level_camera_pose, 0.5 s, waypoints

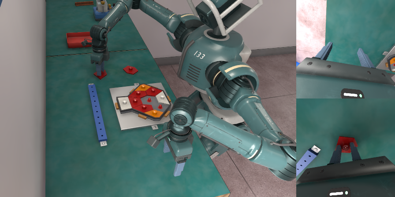R -178 741 1066, 1 100 0, 23 0 97, 28. L 129 652 482, 0 100 0, -30 0 95, 80. Base. Camera 762, 5 64 76, 100 -8 0
R455685517501600500523500597028 L532663370500600500470500595080 B500500500

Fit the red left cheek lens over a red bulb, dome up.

R455685517501600500523500597000
